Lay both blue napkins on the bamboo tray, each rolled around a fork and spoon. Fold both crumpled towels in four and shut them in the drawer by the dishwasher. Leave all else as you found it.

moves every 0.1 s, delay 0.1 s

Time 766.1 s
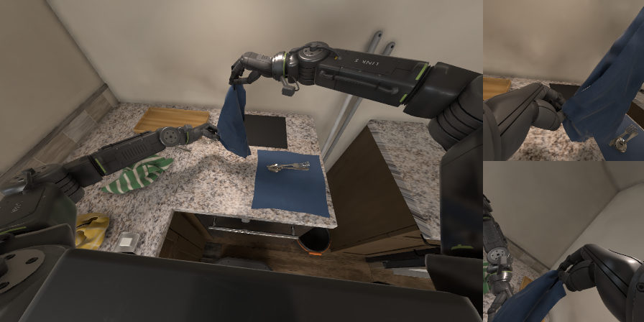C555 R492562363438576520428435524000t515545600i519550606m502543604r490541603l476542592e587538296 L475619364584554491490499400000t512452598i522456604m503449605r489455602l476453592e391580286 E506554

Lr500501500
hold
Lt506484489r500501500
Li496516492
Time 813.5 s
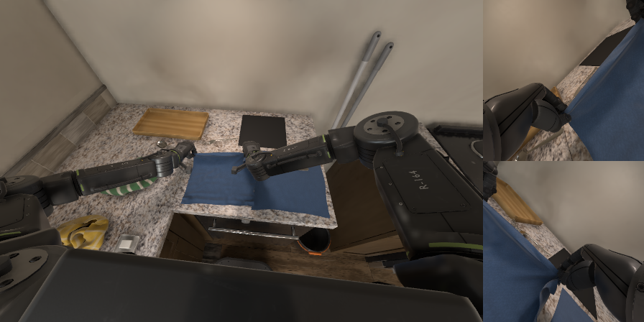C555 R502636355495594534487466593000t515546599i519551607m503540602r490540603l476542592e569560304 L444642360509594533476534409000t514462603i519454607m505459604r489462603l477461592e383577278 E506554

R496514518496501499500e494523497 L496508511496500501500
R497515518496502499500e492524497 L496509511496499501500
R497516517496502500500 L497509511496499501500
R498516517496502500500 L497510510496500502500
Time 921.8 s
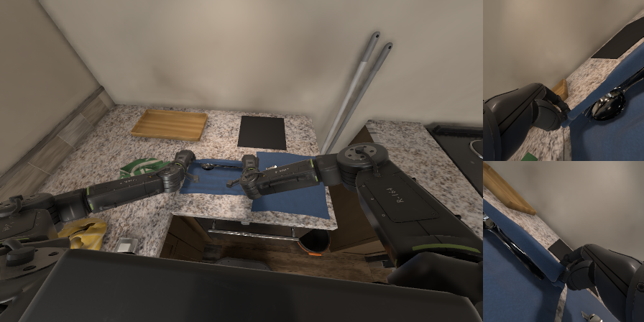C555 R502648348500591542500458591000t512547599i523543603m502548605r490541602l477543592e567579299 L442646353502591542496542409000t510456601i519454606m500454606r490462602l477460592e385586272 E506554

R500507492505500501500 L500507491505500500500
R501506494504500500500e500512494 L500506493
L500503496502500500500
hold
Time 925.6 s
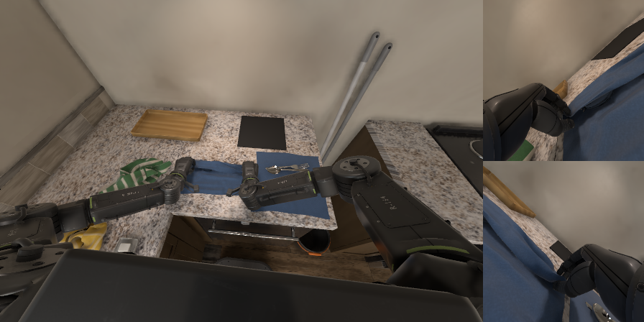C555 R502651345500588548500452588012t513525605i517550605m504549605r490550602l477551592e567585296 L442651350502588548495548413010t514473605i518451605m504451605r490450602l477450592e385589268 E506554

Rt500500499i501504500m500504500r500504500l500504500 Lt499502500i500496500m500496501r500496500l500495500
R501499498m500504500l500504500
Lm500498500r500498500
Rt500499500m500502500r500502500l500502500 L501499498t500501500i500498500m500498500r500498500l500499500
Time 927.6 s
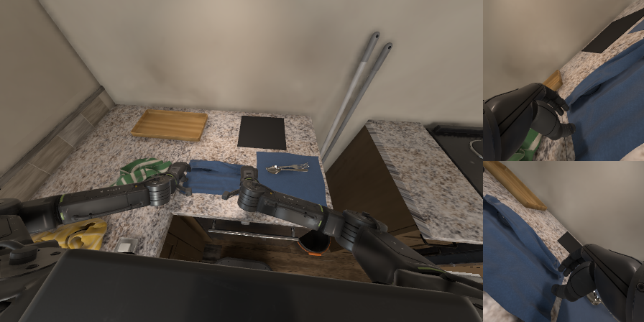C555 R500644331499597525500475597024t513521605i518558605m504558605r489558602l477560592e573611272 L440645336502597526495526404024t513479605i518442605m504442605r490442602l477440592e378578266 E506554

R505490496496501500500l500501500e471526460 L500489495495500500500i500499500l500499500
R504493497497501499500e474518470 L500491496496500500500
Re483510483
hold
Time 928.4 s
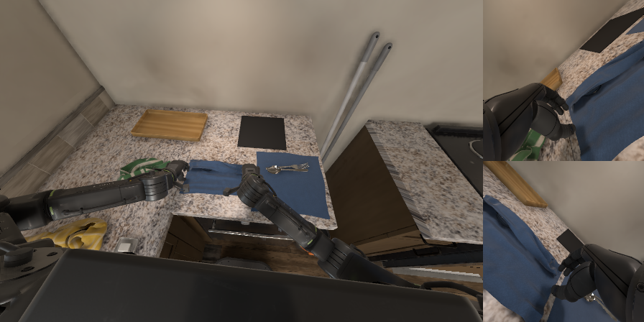C555 R502641330500598519500481598026t513520605i518559605m504558605r489559602l477561592e562622256 L440641334501598520495520402026t512480605i518441605m504441606r490441602l477439592e377575267 E506554

R499505492489501501500e440513460 L500506490488501501500
R501510490486502500500e431509458 L499509487486501501500i500499500
R501514489488501499500e445503467 L499511485487500501500
R501516489491501499500 L499513485491500501500
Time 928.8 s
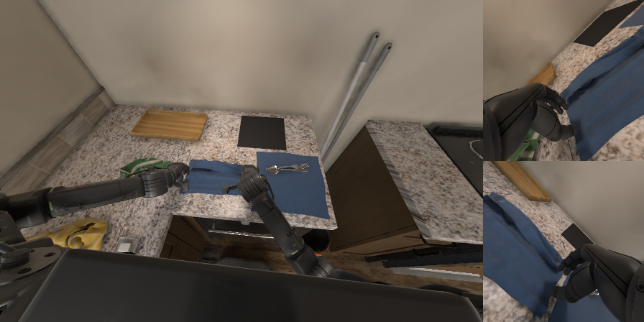C555 R501643328499600507502493600029t512519605i518560605m503560605r489561602l477563592e547626245 L439644331501600507494507400029t512481605i518440605m504439606r490439602l477437592e377574268 E506554

R501516490 L499514486
R501516492e505501495 L499515486498500500500
R501516493e511502499 L500515489
R500514496500500500500e513501503 L500514492
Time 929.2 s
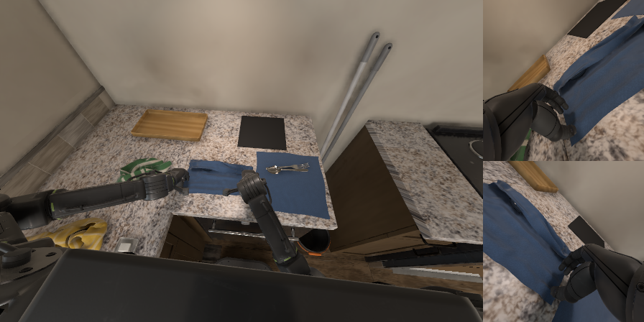C555 R501649325500600501502499600029t512518605i518560605m503560605r489561602l477563592e540626239 L439649326500600501494501400029t512481605i518440605m504439606r490439602l477437592e377575267 E506554

R500512498e512501504 L500512496
R500509499e511500505 L500509498
hold
L501502499
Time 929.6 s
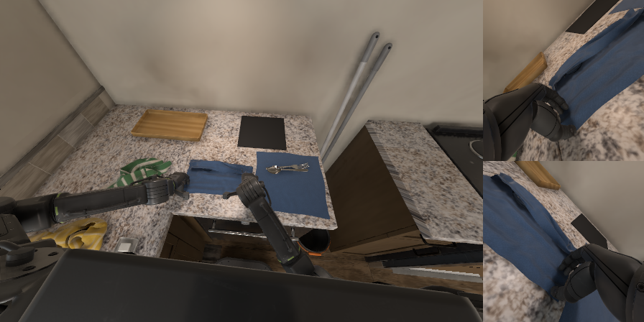C555 R501653324500600501502499600029t512518605i518560605m503560605r489561602l477563592e544626240 L438653325500600501494501400029t512481605i518440605m504439606r490439602l477437592e378576267 E506554

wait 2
R501500499
R501501499 L501501499
R501503499 L501502499
R501504499 L501503499
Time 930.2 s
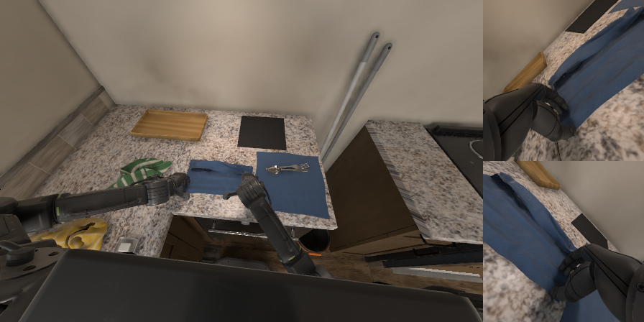C555 R501653324500600501502499600029t512518605i518560605m503560605r489561602l477563592e545626241 L438653325500600501494501400029t512481605i518440605m504439606r490439602l477437592e378577267 E506554

R501504499 L501503499
R501504499 L501504499
hold
hold
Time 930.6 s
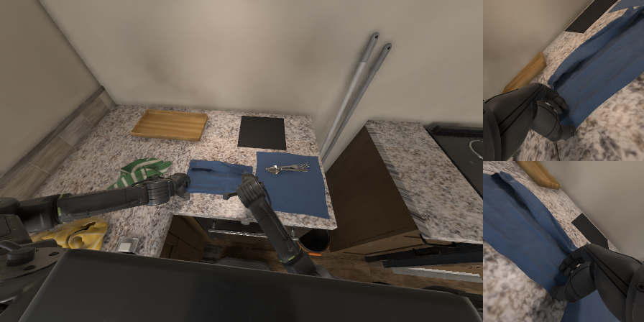C555 R501654325500600501502499600029t512519604i518560605m503560605r489561602l477563592e545626241 L438654325500600501494501400029t512481604i518440605m504440605r490439602l477437592e378577267 E506554

R501503500 L500503500t501501500
hold
Lt502501500m499500500
hold
hold
Li499500500
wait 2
Rt501499501 Lm501500500
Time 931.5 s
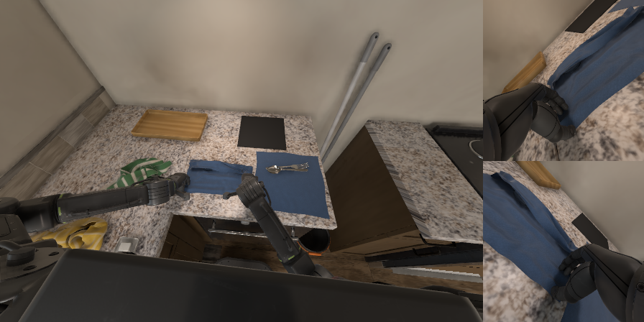C555 R501654325500600501502499600029t512519605i518560605m503560605r489561602l477563592e544626241 L438654325500600501494501400029t512481604i517440605m503440605r490439602l477437592e378577267 E506554

Lt502501501
Lm501500501
Rt501504500i500499500m500499500r500496500l500495500 Lt501497500i500502500m500501500r500504500l500504500
Rt501512497i500494499m500496499r500494500l500494500 L501503500t502486497i500508499m500504499r500506500l500506500
R501503500t502522493i499489497m500494498l500494500 L501503500501500500500t503474492i500514497m500507498r500506500l500506500
R501502501501500500500t503528489i499485496m500492497r500496500 L501502501t504467487i500517495m500509498r500504500l500504500
R501501501t503524489i499487496m500492498r500497500l500497500 L501502501i500514495m500508498r500504500l500504500
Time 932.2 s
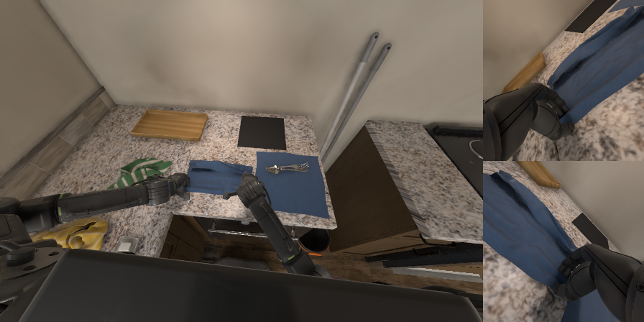C555 R501654325500600501502499600015t513529602i518555604m504557604r489556602l477557592e545626241 L438654326500600501494501400013t514470602i517447604m504444604r490444602l476443592e378577268 E506554

R501501500t501513495r500497500l500497500 Lt501487494i500510497m500505499r500504500l500505500
R501502499t501507498i500493498m500496500r500496500l500496500 L501502500501500500500t501494498m500503500r500505500l501505500
R501502500501500500500t498480508i501506503m500504503r500502500l500502500 Lt500499501i500506499m500501501
R501503501t499484507i501507503r500500499l500501500 L500503501r500503500l500503500
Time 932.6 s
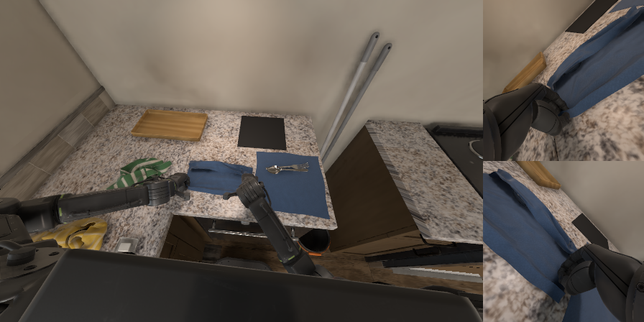C555 R501654325500600502502498600000t514544597i517549603m504549602r489552602l477554592e545626241 L439654326501600502494502400000t514460599i518449604m504450603r490449602l476448592e378578267 E506554

R501503501501500500500t499484505i501505502m500504502r500502500l500502500 L500503501501500501500t500501501i500505499r500503500
R501504501501500500500t500495502r500498500l500497500 Lt500500501m500501500l500502500
R501504501501500500500t500493502i500502501m500501501r500499500l500499500 L500503501501500501500t500501501
R501503501501500500500t500495502i500503501m500502501r500496500l500496500 L501503501501500500500t501493498i499507498m500503500
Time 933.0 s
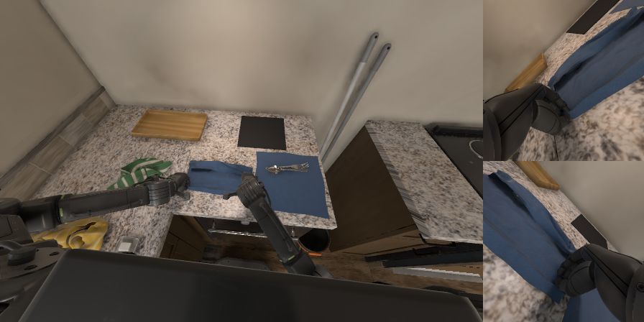C554 R501654326500600503502497600005t513533603i518550604m504551604r489553602l477555592e545626241 L438654327500600504494504400000t514462600i518451604m504451604r490453602l477451592e378578268 E506554

R501503501501500500500t501507498i500497499m500499500r500496500l500496500 L501503501501500500500t502488495i499510497m500504499r500501500l500501500
R501504501502500500500t503519491i500490496m500495498 L500503501502500500500t503479488i499514494m500506497
Rt504529483i499484493m500492496 Li499515494m500506497r500502500l500502500
R501502501502500500500t503523486r500499500 Lt504476486i499516493m500507497
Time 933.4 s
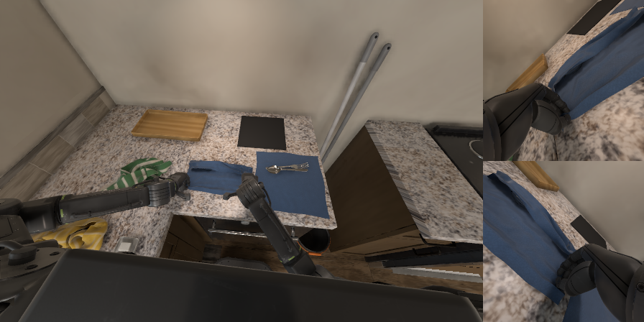C554 R501654326500600505502495600000t514538601i518548603m504550603r489549602l476550592e545626241 L439654327501600506494506400000t513463601i518452604m503453604r490454602l477452592e378578267 E506554

Rt504518489i499487495m500496499r500499500 L500503500501500500500i499517493
R501502501t500487506i501504502m500503503r500498500l500497500 Li499518492m501507497r500501500l500501500
Rt500491506i501501502m500500503r500495500l500494500 L501504501t504476485m501507497r500501500l500502500
R501502501m500499502r500495500l501494500 L500503501t504475485i499519492r500502500
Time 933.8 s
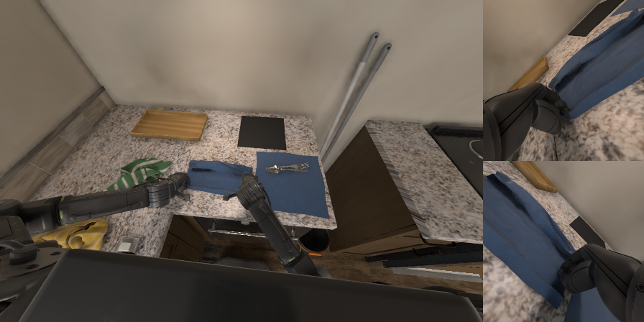C554 R501654327500600507502493600000t512543599i517548603m503547603r489547602l476549592e545626241 L439654327501600507494507400000t513462601i518451605m503454604r490455602l477454592e378578267 E506554

Rt501499503i500499502m500498502r500495500l501494500 L501503501
Rt501500502i500497501m500497501r500495500l501495500
R501504501t501502501i500496500m500496500r500495500 Lm501508497
Rt500503500i500494499m500495500r500497500
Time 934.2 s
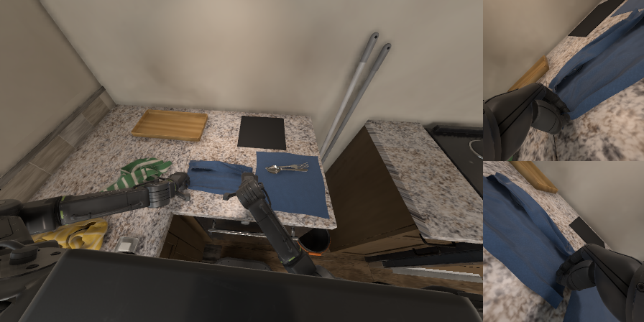C554 R501654327500600507502493600000t512538604i518547606m503545605r489541602l477542592e545626241 L439654328501600508494508400000t512462601i516452605m503454604r490457602l477455592e378578267 E506554

Ri500493499m500495500 Li500520491
Rm500495500 Ll500501500
Ri500492498 L500504500t505474484
Rt502513496i499492497m500497499 Lr500501500
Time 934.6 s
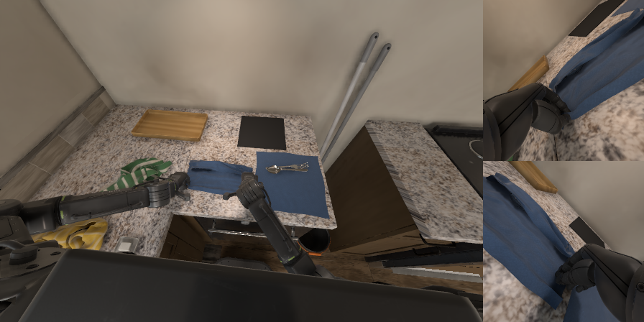C554 R501654327500600507502493600000t512538605i518545606m503540605r489538602l477540592e545626241 L439654328501600508494508400000t513462601i518452605m503454604r490457602l477456592e378578267 E506554

Rt504527487i498485493m501494496
Rt506538477i497479489m501491494
R502502499t507537477
R502499499t507533479i499480490m501491495
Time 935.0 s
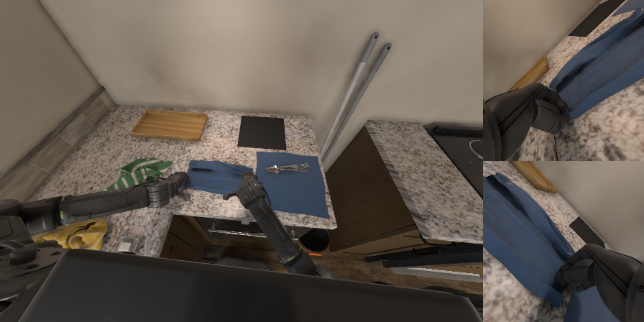C554 R501654327500600507502493600000t511542604i517544606m503539605r489538602l477540592e545626241 L439654328501600508494508400000t513462601i518452605m503454604r490458602l477456592e378578267 E506554

R502495499499500500500t504523487i498484493m500494497r500502500l498504500
R501491499498500500500t502506497i499493497m500499499r500503500l499504500
R501490499t501488501i500504499m500507500r500510500l500509500
R501493499498501500500t501493501i499500499m500503500r500503500l500503500
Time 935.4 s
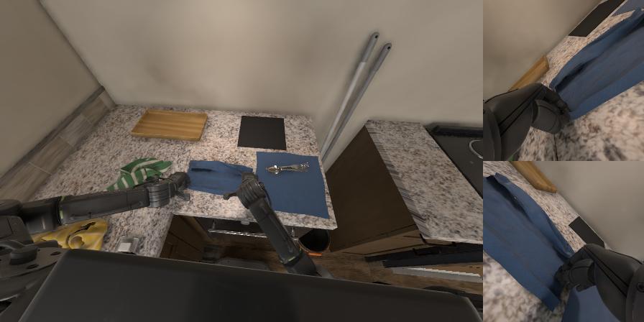C555 R501653326500600506502494600000t512543603i519543606m503540605r489540602l476542592e545626241 L439654327501600508494508400000t513462601i518452605m503454604r490458602l477456592e378578267 E506554

Rt500489501i500503499m500508501r500507500l500506500
R501498498498500500500t500492502i499500500m500505502r500502500l500502500
Rt500488501i500506500m500509501r500507500l500506500
R500499497498500500500t500496500i499502500m500503500r500502500l501503500
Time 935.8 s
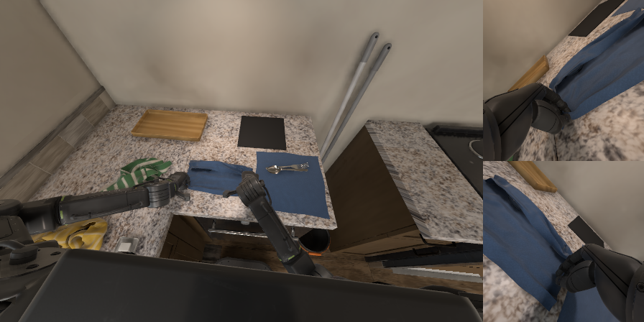C555 R501651326500600504503496600000t512534604i518547605m504546605r489547602l476548592e544626242 L439654328501600508494508400000t513462601i518452605m503454604r490458602l477456592e378578267 E506554

Rt500492500i500507500m500507500r500507500l500507500
R500500497498500500500t500497500i500502500m500502500r500502500l500502500
R501500497t500493500i500507500m500507500r500507500l500506500
R501500497t500498500i500502500m500502500r500502500l500502500
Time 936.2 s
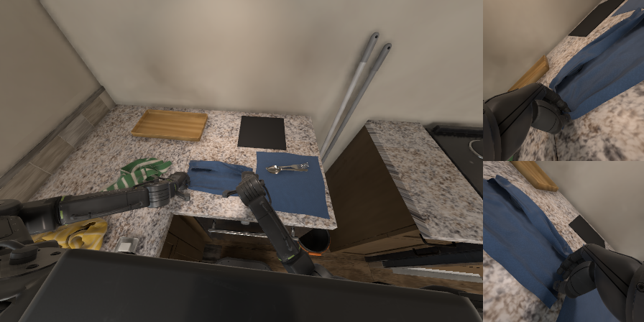C555 R501651325500600502503498600013t512527604i518552605m504552605r489553602l477554592e544626242 L439654328501600508494508400000t513462601i518452605m503454604r490458602l477456592e378578267 E506554

R501500497499500500500t500493500i500507500m500507500r500507500l500507500
Rt500492500i500507500m500507500r500508500l500508500
Rm500507500r500507500
hold
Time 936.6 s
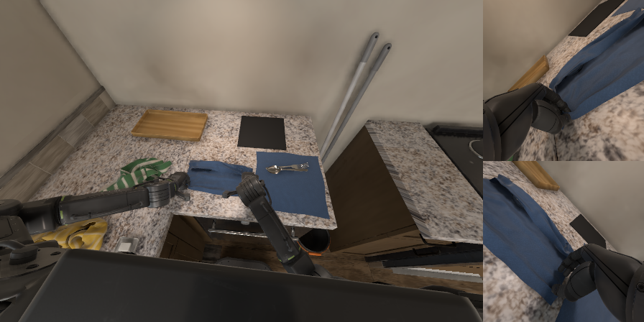C555 R501651324500600501502499600026t512520604i518559605m504559605r489559602l476560592e544626241 L438654328501600508494508400000t513462601i518452605m503454604r490458602l477456592e378578267 E506554

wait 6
R500500500
hold
hold
R500503500
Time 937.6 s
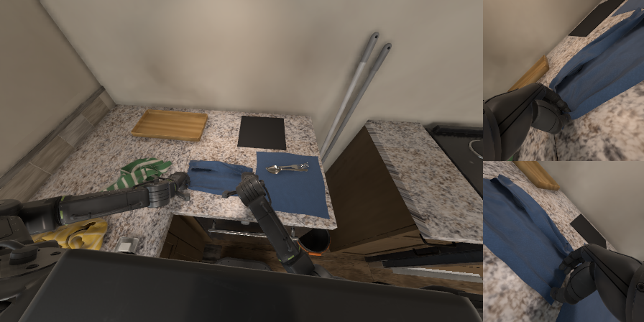C555 R501651324500600501503499600033t512516604i518562605m503562605r489563602l477564592e544626242 L439654328501600508494508400000t513462601i518452605m503454604r490458602l477456592e378578267 E506554

R500505499501500500500t501501500r500499500l500499499
R500507498502500500500m500499500
R500507497
R500505498
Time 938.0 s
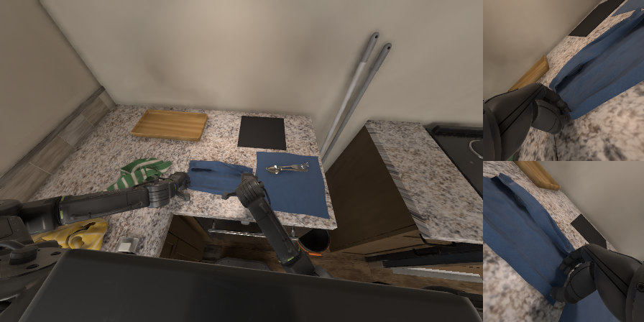C555 R500652324500600502503498600032t513517604i518562605m503562605r489562602l477563591e544626241 L439654328501600508494508400000t513462601i518452605m503454604r490458602l477456592e378578267 E506554

R500503499
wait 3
R501501499
R501502499
hold
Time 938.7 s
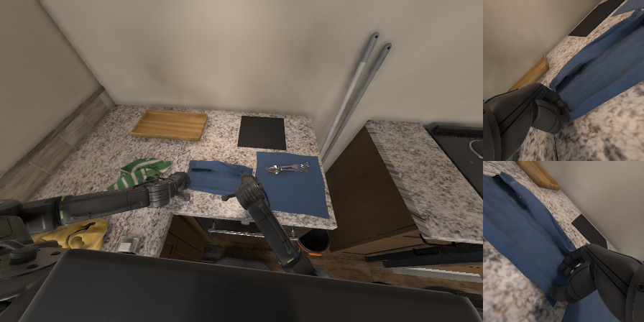C555 R500653324500600502503498600032t513517604i518562605m504562605r489562602l477563591e544626240 L439654328501600508494508400000t513462601i518452605m503454604r490458602l477456592e378578267 E506554

R501502500
R501503500
hold
Rt500499501
hold
hold
hold
hold
Rt500499500
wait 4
Rt500503500i500498500m500499500r500496500l500496500
R501503500501500500500t501511498i500494499m500497499r500494500l500495500
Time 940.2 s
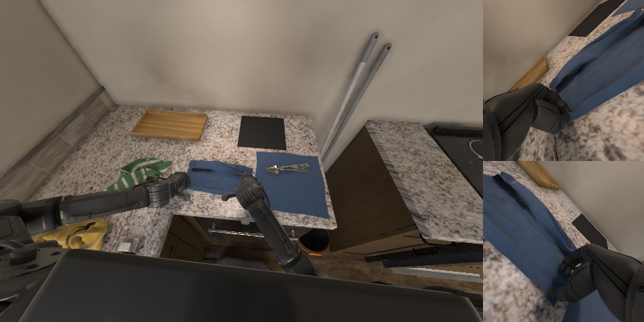C555 R500654324500600502503498600032t513517604i518562605m504562605r489562602l477563591e544626240 L439654328501600508494508400000t513462601i518452605m503454604r490458602l477456592e378578267 E506554

Rt502522494i499489498m500494499
Rt504532487i499484495m500491497r500496500l500497500
Rt503527488i499485495m500491497r500497500l500497500
R501502500501500500500t501511496i500492498m500494499r500496500l500496500
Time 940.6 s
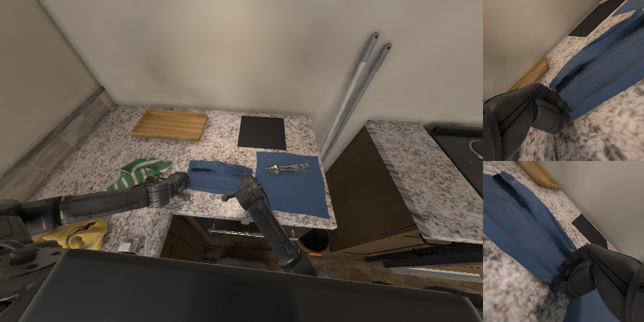C555 R500654324500600503503497600004t514537599i517552603m504556604r489556602l476558591e544626240 L439654328501600508494508400000t513462601i518452605m503454604r490458602l477456592e378578267 E506554

Rt500502501i500494499r500496500l500496500
R501503500t500498502i500495499m500499501r500496500l501495500
Rt499496503i500497500m500499501r500496500l501495500
Rt499494503i500499500m500500501r500496500
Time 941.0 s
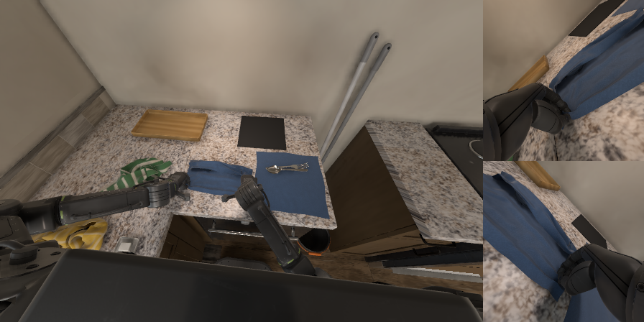C555 R500654324500600504503496600000t514542599i517549603m504550603r489552602l477553591e544626240 L438654328501600508494508400000t513462601i518452605m503454604r490458602l477456592e378578267 E506554

R502503499501500500500t499494503i500500501r500498500
Rt499492503i500502501m500502501r500501500l500502500
R501504499t499490503i501503502m500502502r500504500l500504500
R501504499501500500500t499490503i501504502
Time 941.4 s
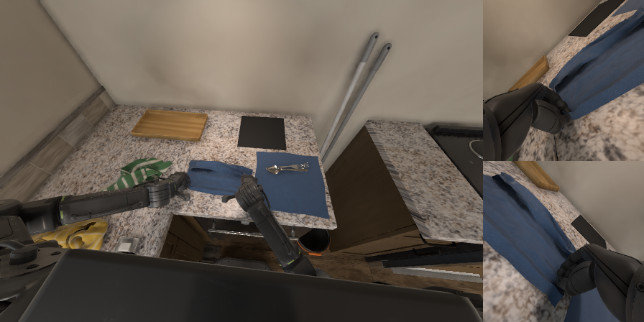C555 R500654324500600505503495600001t513536602i517549604m504550604r489549602l477550591e545627239 L439654328501600508494508400000t513462601i518452605m503454604r490458602l477456592e378578267 E506554

Rt499493502i501504501m500503501r500499500l500499500
R501504499501500499500t500504499i500499500m499500500r500496500l500496500
R501504499501500499500t502515494i499493497m500496499
R501503500502500500500t504525486i499486494m500493497
